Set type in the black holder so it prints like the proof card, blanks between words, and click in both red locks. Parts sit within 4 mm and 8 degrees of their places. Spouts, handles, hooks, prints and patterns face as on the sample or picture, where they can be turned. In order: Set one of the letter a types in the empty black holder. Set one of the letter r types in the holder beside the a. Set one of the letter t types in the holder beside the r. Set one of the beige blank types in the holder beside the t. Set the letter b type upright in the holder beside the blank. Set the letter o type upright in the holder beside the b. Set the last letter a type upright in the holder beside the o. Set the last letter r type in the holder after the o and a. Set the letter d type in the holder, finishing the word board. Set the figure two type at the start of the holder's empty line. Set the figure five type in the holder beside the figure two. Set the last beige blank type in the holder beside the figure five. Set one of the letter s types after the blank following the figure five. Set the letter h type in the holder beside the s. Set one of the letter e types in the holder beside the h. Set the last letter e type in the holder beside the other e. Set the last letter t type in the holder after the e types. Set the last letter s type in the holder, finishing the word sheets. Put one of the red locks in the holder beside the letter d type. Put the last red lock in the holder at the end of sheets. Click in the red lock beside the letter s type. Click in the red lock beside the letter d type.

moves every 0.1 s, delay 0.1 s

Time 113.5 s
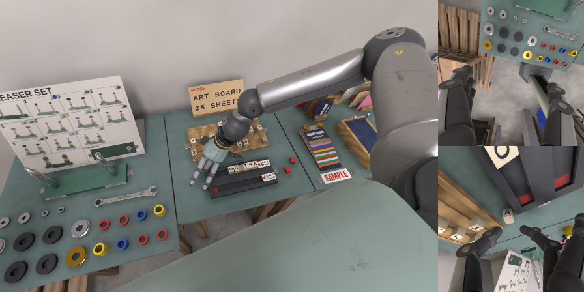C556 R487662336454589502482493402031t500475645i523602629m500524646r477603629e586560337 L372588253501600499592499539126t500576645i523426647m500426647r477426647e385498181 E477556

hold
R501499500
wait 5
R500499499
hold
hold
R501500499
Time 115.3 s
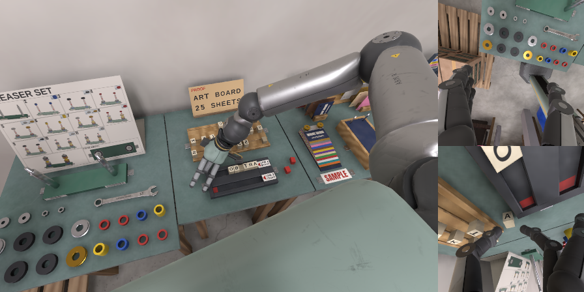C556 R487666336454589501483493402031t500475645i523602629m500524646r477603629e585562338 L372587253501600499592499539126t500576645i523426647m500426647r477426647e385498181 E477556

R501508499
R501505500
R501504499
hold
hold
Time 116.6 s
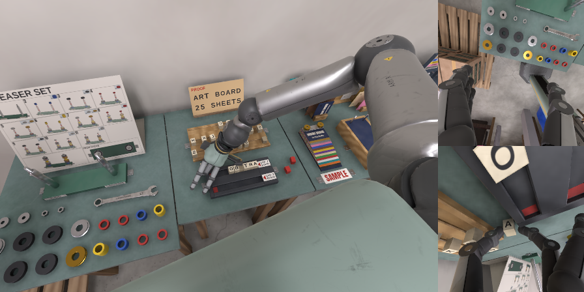C556 R487669336454589501483493402021t500480645i523602629m500519646r477603629e584564338 L372587253501600499592499539126t500576645i523426647m500426647r477426647e385498181 E477556

Rt500505500m500496500
Rt500505500m500496500
Rt500501500m500499500
R501496500t500504498i500498502m500493497r500498502
R501491500t500507497i500494505m500487495r500494505
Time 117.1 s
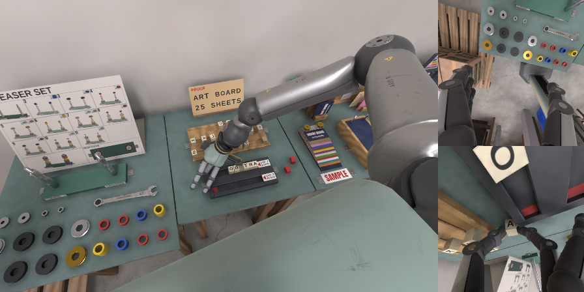C556 R487668336454589501483493402015t500484645i523602629m500517647r477603629e584563338 L372587253501600499592499539126t500576645i523426647m500426647r477426647e385498181 E477556

R500486499t500509496m500485494
R500483499i500494505r500494505
R501483500t500509497i500494505r500494505
R501484499i500493505r500494505
R502489498500498498500i500493505m500486495r500493505
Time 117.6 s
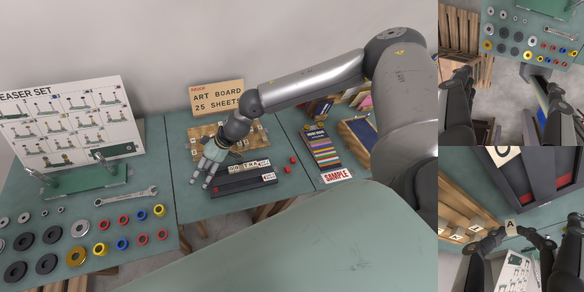C556 R487660336454589502482493402013t500485645i523594637m500516646r477594636e586559337 L372587253501600499592499539126t500576645i523426647m500426647r477426647e385498181 E477556

R503494497499496495500i500493504r500493504
R504497495499493491500i500493504r500495503
R505499494499491489500i500493504r500494503
R506499493499490487500t500509496i500493504r500493504e470485510
R506499492499490486500
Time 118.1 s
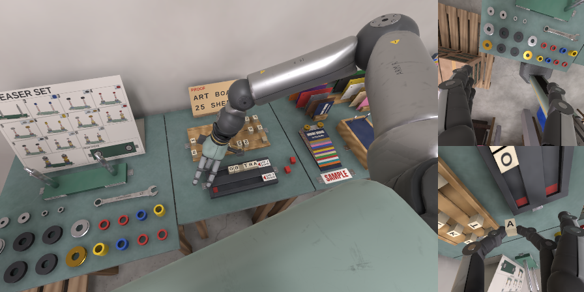C556 R490659334470595495495493400013t500485645i523583643m500516646r477585642e577554341 L372587253501600499592499539126t500576645i523426647m500426647r477426647e385498181 E477556

R506499492500489486500i500496502r500494503
R506499493500489486500
R507499493501489486500
R507499492502490486500i500498500r500498501
R507499491502490487500
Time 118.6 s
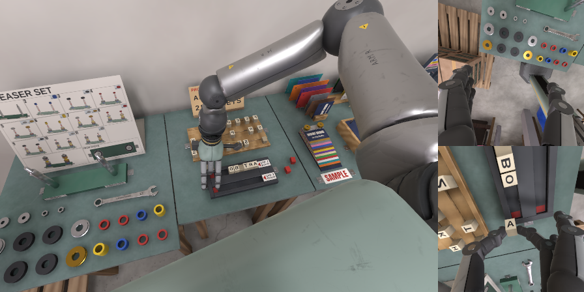C556 R494659330497600493513493401013t500485644i523579645m500516646r477579645e558548343 L372587253501600499592499539126t500576645i523426647m500426647r477426647e385498181 E477556

R506499492502489487500
R506499492503489486500
R507500492503490486500
R507500491504490487500
R507500491504490488500e460496491
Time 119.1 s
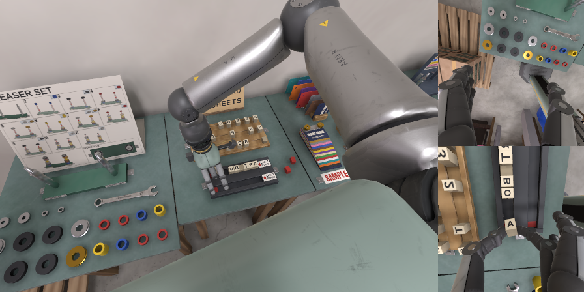C556 R497659326523597500531493405013t500485644i523578645m500516646r477578645e538546342 L372587253501600499592499539126t500576645i523426647m500426647r477426647e386498181 E477556

R507500491505489488500e457493488
R507500492505489487500e453491484 L502499499
R506499492505490488500e457495483
R506500492506491489500e460497482
R506501493505492492500e466498482
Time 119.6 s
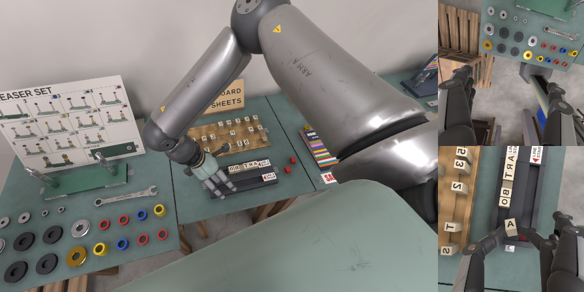C556 R501660322543589516547493412013t500485644i523578645m500516646r477578645e516543334 L372588253501600499592499539126t500576645i523426647m500426647r477426647e386498181 E477556

R505500495504494494500e477499487
R504499497502497496500e485499491
R502500499501499498500e493500496
R501500500
hold
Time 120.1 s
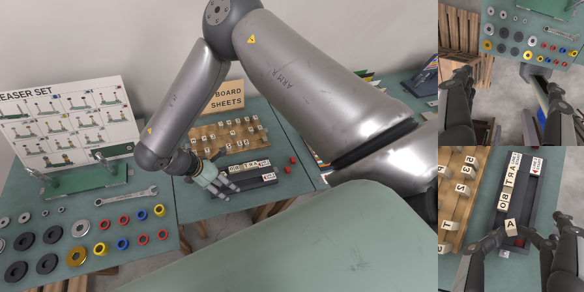C556 R502660321547585522552493415013t500485644i523578645m500516646r477578645e509542329 L372587253501600499592499539126t500576645i523426647m500426647r477426647e386498181 E477556

hold
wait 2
R502504499501500501500
R502508499503500503500
R502509500503499503500
R502508500502499502500
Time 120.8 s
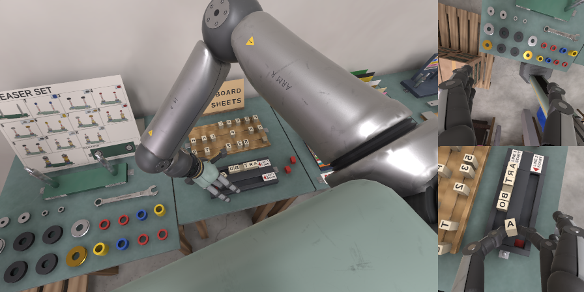C556 R503662321545586524552497415013t500485644i523578645m500516646r477578645e508544330 L372587253501600499592499539126t500576645i523426647m500426647r477426647e386498181 E477556

R501506499501500501500
R501503499
R500502499
R499502498
R498502497
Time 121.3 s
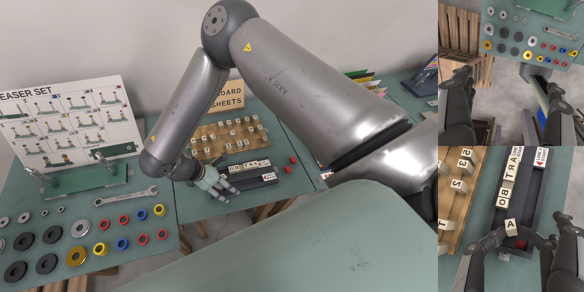C556 R502664321544586525552498415013t500485644i523578645m500516646r477578645e507546329 L372587253501600499592499539126t500576645i523426647m500426647r477426647e386498181 E477556

R498503497
R499503498
R500502499
Rt500508498i500500501m500485494
R501501499
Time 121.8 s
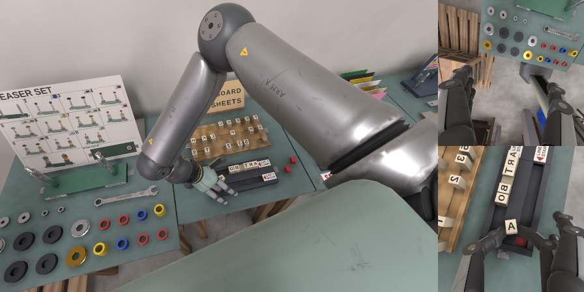C556 R501666320544586525552498415013t500485644i523578645m500516646r477578645e506547329 L372587253501600499592499539126t500576645i523426647m500426647r477426647e386498181 E477556

hold
hold
R501500499t500506498m500489496
Rt500502499m500496499
Rt500499500m500501500
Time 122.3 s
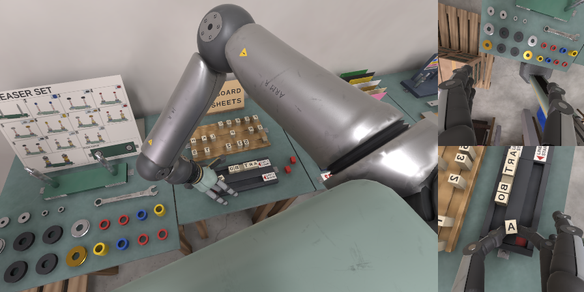C556 R501666320544586526552498415013t500485645i523578645m500516646r477578645e506547328 L372587253501600499592499539126t500576645i523426647m500426647r477426647e386498181 E477556

hold
R501500499t500499500
Rt500498500m500500499
Rt500496500m500502500
Rt500490500i500508495m500507500r500508496
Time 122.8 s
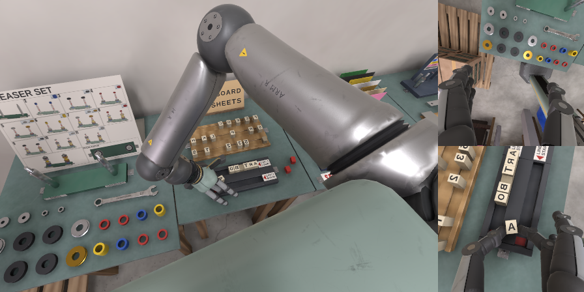C556 R501666320544586525552498415017t500483645i523578645m500518646r477578645e506547329 L372587253501600499592499539126t500576645i523426647m500426647r477426647e386498181 E477556

R501497499t500485500i500514492m500511500r500514492
R501494499t500482500i500515491m500510500r500519488
R501490500t500491500i500516490m500506500r500516489
R501489500500501500500t500497500i500512491r500512491
R501489500500503501500i500509493
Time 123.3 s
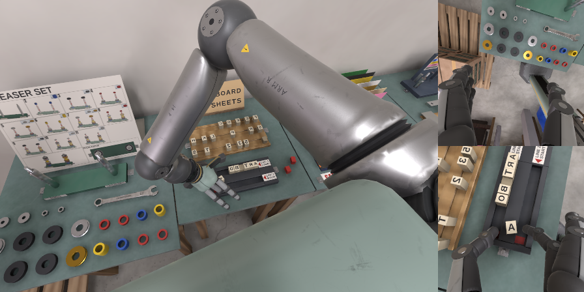C556 R501662320544586525552498414043t500468645i523597634m500529647r477598633e507545329 L372587253501600499592499539126t500576645i523426647m500426647r477426647e386498181 E477556

R502492500499506502500r500504497
R502496501498511503500
R502498501497514504500i500501499r500501499
R502499501497516505500
R502500501498517506500
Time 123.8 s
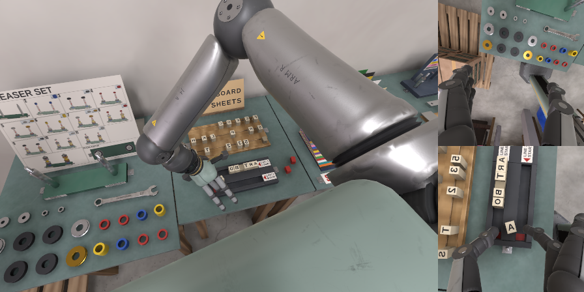C556 R501660320543589513533497406042t500469645i523602630m500529647r477602630e515543333 L372587253501600499592499539126t500576645i523426647m500426647r477426647e386498181 E477556

R503500501498517506500
R503499500498516506500
R502499500498516506500
R502500501499516506500e521499507
R503500501499516506500
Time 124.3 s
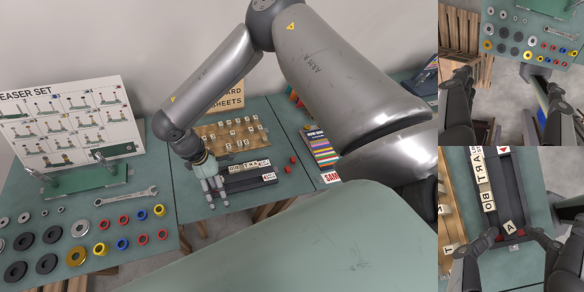C556 R501660320534594497503496400042t500469645i523602629m500529647r477602629e528543339 L372587253501600499592499539126t500576645i523426647m500426647r477426647e386498181 E477556

R503499500500516506500
R503499499500517506500
R503499500500517506500
R503500500501517507500
R503500500501516506500
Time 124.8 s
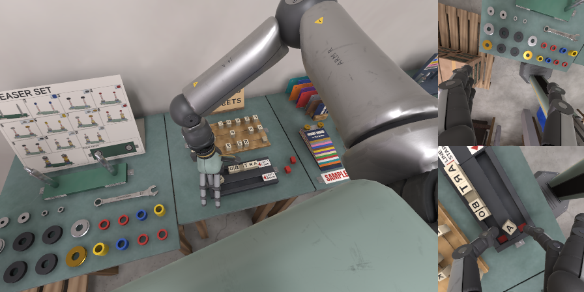C556 R502660320521597489472495404042t500469645i523602629m500529647r477602629e543544342 L372587253501600499592499539126t500576645i523426647m500426647r477426647e386498181 E477556

R503499500501516506500
R502499500502516506500
R502499500502516506500
R502500499503517506500
R503500499503517506500
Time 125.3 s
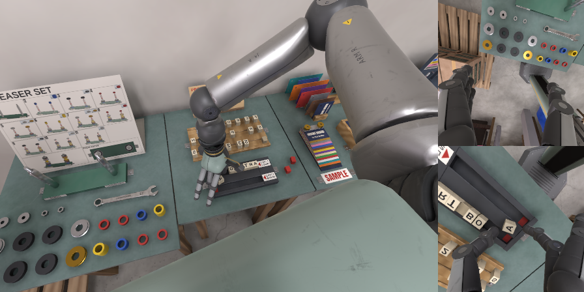C556 R502660320507599488444494417042t500469645i523602629m500529647r477602629e556547343 L372587253501600499592499539126t500576645i523426647m500426647r477426647e385498181 E477556

R503500499503516505500e520502500
R503499500503516505500
R502499500504515505500
R502500499503512504500
R502499499502509502500
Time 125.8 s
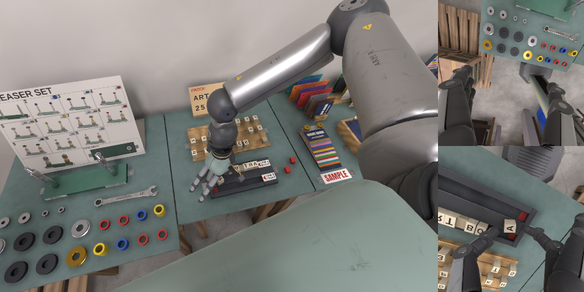C556 R502661320495600494424492436042t500469645i523602629m500529647r477602629e566549343 L372588253501600499592499539126t500576645i523426647m500426647r477426647e385498181 E477556

R501499499501505501500
R501500499501502501500
hold
hold
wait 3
R501502500500503500500t500503500m500497500
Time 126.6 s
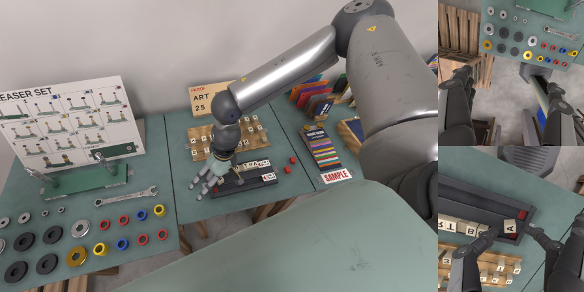C556 R502661320494600495421492439042t500469645i523602629m500529647r477602629e567550343 L372588253501600499592499539126t500576645i523426647m500426647r477426647e385498181 E477556

R501504500500505500500t500505500m500495500
R500505499500504500500
R500505500500503500500t500505500m500495500
R501504500t500505500m500495500
Rt500505500m500495500
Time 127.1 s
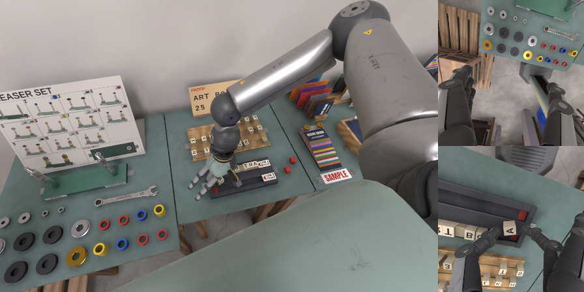C556 R502663321494600495417492444032t500474645i523602629m500523647r477602629e566552343 L372588253501600499592499539126t500576645i523426647m500426647r477426647e385498181 E477556

Rt500505500m500495500
R501500499t500505500m500495500
Rt500505500m500495500
Rt500505500m500495500
Rt500501500m500498500
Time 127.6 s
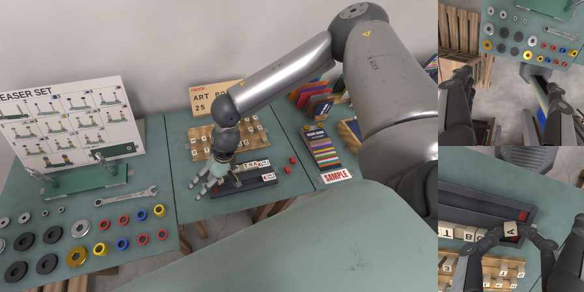C556 R502664320494600495417492444019t500480645i523602629m500517647r477602629e566552343 L372588253501600499592499539126t500576645i523426647m500426647r477426647e385498181 E477556

Rt500504498i500498502m500493497r500498502
R501497499t500507497i500494505m500488495r500494505
R501493499t500509497m500485494
R501489500t500509497i500494505r500494505e500490500
R501488500t500510497i500494505r500494505
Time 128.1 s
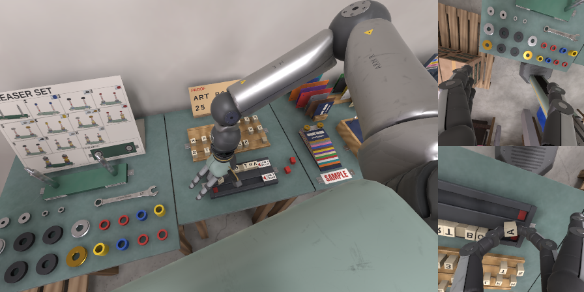C556 R502662320494600495417492444017t500481645i523597634m500516646r477597634e567551343 L372588253501600499592499539126t500576645i523426647m500426647r477426647e385498181 E477556

R501489500501498500500i500494505r500493505
R502493500500496500500i500493505r500493505
R502495502500492500500
R503498504500487500500r500495503
R504499504500484500500i500497502
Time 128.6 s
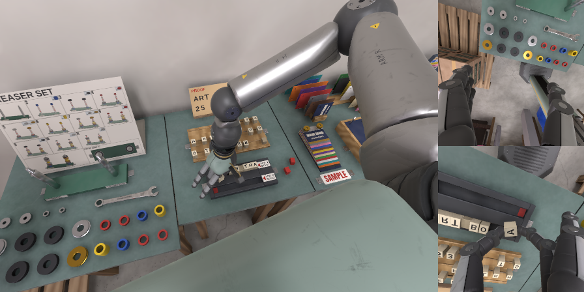C556 R503659321494600495425492434017t500481645i523589640m500516646r477589640e567548343 L372589253501600499592499539126t500576645i523426647m500426647r477426647e385499181 E477556

R504500504500484500500
R503500504500484500500r500496502
R503499504500484500500
R503499504500484500500r500496502
R504500504500483500500r500496502e496496499
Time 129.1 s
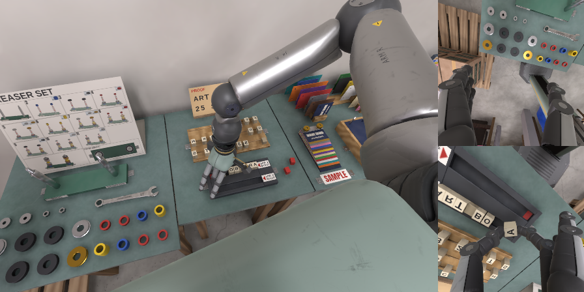C556 R504659324496600493448492415017t500481645i523587641m500516646r477583643e568547342 L372589253501600499592499539126t500576645i523426647m500426647r477426647e385499181 E477556

R504500503500483500500
R503499503500484500500e501501500
R503498504500484500500i500501499r500498501e503507500
R504500504500484500500
R504500504500483500500i500500499r500498501
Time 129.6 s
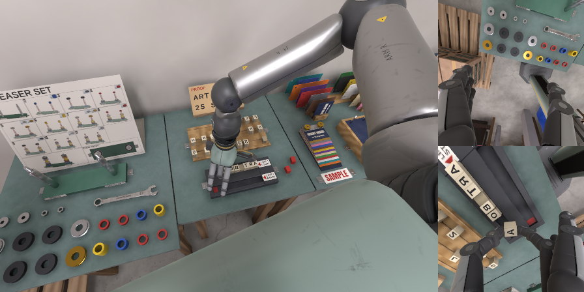C556 R506657326498600492477492403017t500481645i523587641m500516646r477580644e568545342 L372587253501600499592499539126t500576645i523426647m500426647r477426647e386498181 E477556

R503500504500483500500i500497501
R503500504500484500500i500496502
R503500504500484500500i500494503
R503500503500484500500i500494503
R503500503500485500500
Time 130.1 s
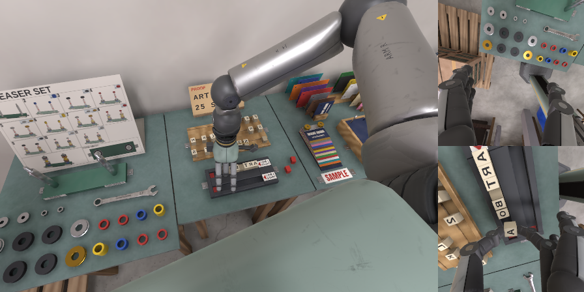C556 R507657329501600492508492401017t500481645i523581644m500516646r477579645e567544342 L372587253501600499592499539126t500576645i523426647m500426647r477426647e386498181 E477556

R503500503500488500500e503505501
R503500502500491500500
R502500501500494500500
hold
hold
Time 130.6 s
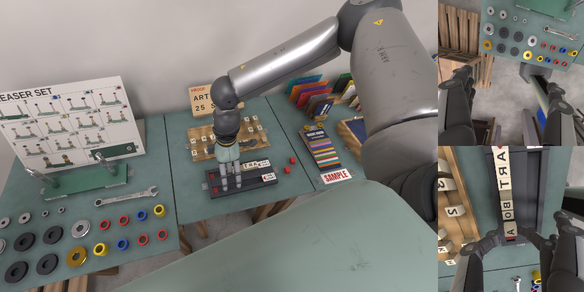C556 R507659330502600492523492403017t500481645i523579645m500516646r477579645e567546342 L372588253501600499592499539126t500576645i523426647m500426647r477426647e385498181 E477556

hold
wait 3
R501504500500499500500
R501509500
R501512500
R501511499
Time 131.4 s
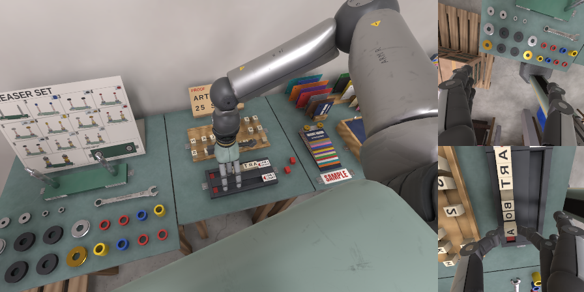C556 R507661330502600492524492403017t500481645i523579645m500516646r477579645e566549343 L372588253501600499592499539126t500576645i523426647m500426647r477426647e385498181 E477556

R501509500
R501508500
R502506499
R503504499
hold
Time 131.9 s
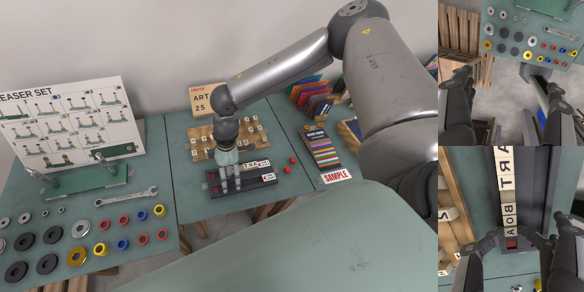C556 R508666330502600492524492403017t500481645i523579645m500516646r477579645e566551343 L372588253501600499592499539126t500576645i523426647m500426647r477426647e385498181 E477556

hold
Rt500505499m500493498
R503500500t500501500m500499500
Rt500499500m500501500
hold
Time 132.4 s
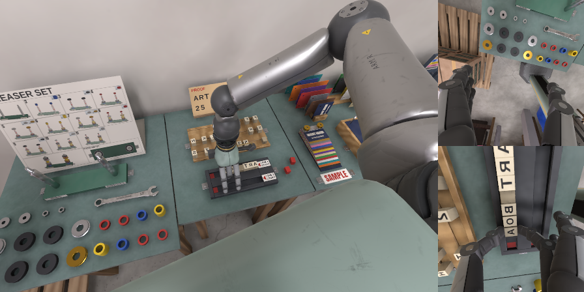C556 R508666330502600492524492403018t500481645i523579645m500517647r477579645e566551343 L372588253501600499592499539126t500576645i523426647m500426647r477426647e385498181 E477556

Rt500498500m500500499
Rt500498500m500500499
R501497499t500494500i500502499m500505499r500502499
R501494499t500489500i500512493m500510500r500512493
R501489500t500487500i500514492m500512500r500517490
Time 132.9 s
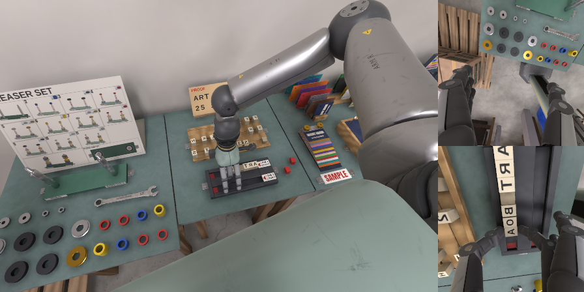C556 R508665330502600492524492403024t500478645i523580644m500520646r477580645e567550343 L372588253501600499592499539126t500576645i523426647m500426647r477426647e385498181 E477556

R502486501t500492500i500514492m500508500r500517489
R504488505i500512492m500504500r500512491
R507491512i500510492r500508494
R514495524r500506495
R521499535
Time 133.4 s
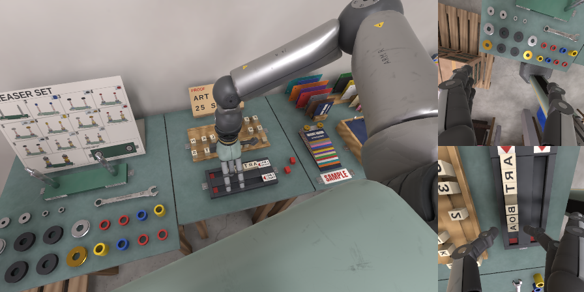C556 R510660334502600492524492403043t500469645i523599633m500530646r477600632e571547342 L372588253501600499592499539126t500576645i523426647m500426647r477426647e385498181 E477556

R526500543i500504496
R528500546i500503498
R527499546e515506496
R527500547i500504496
R526500545i500502498
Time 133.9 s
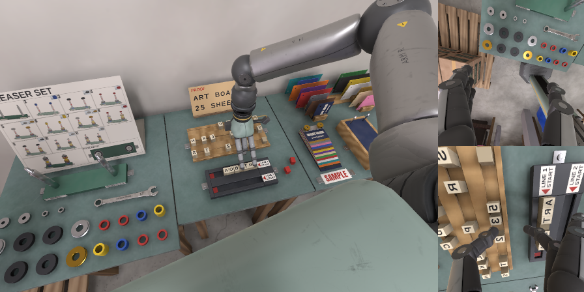C556 R522659356502600492524492403043t500469645i523600631m500530646r477603629e579547340 L372587253501600499592499539126t500576645i523426647m500426647r477426647e385498181 E477556

R524499543
R520500534
R515500525
R509500515e499507502
R505500506e500507501
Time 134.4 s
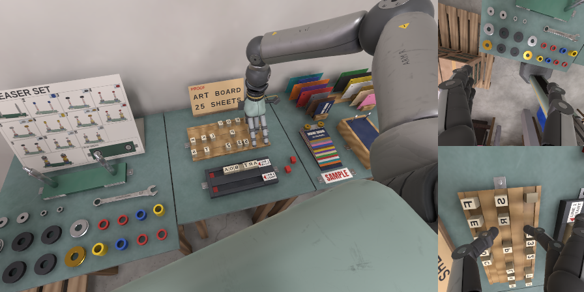C556 R534659378502600492524492403043t500468645i523602629m500530646r477603629e579548340 L372586253501600499592499539126t500576645i523426647m500426647r477426647e385497180 E477556

R503500501e500503501
Re499501501
hold
hold
hold
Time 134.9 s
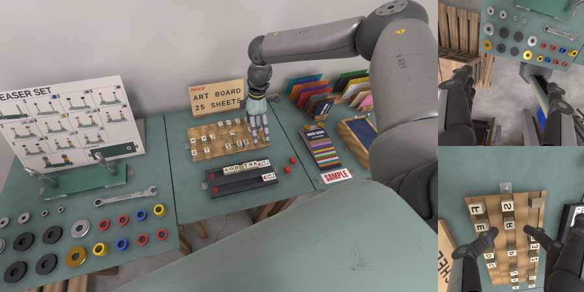C556 R535660379502600492524492403043t500468645i523602629m500530646r477603629e580550340 L372587253501600499592499539126t500576645i523426647m500426647r477426647e385498180 E477556

R500505499t500501500m500499500
R500510499500501500500t500505500m500496500
R501512499
R501511500m500496500
R501508500t500505500m500496500
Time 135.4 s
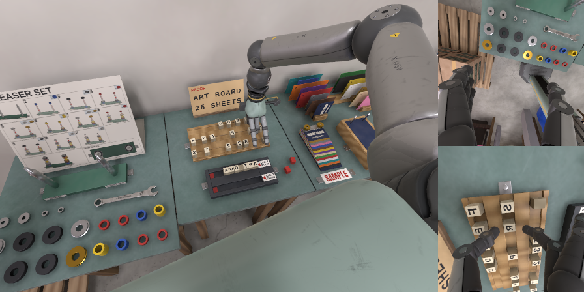C556 R534663379502600492523492403038t500471645i523602629m500527646r477603629e579552340 L372587253501600499592499539126t500576645i523426647m500426647r477426647e385498181 E477556

R500505499t500505500m500496500
Rm500496500
Rt500504500m500496500
Rt500504500m500496500
Rt500504500m500496500
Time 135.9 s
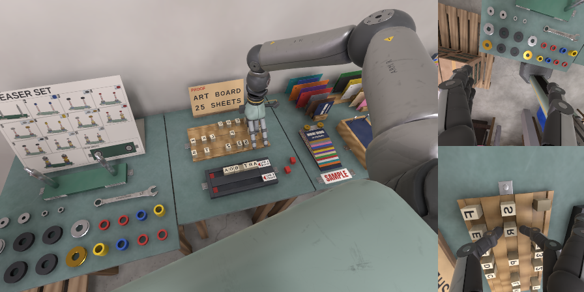C556 R534666379502600492523492403026t500477645i523602629m500521646r477603629e578554340 L372587253501600499592499539126t500576645i523426647m500426647r477426647e385498180 E477556

Rt500504500m500496500
R501498499t500504500m500496500
R501495499t500504500m500496500
R501490499t500502499m500496498
R500485499t500505498i500495504m500490496r500497503
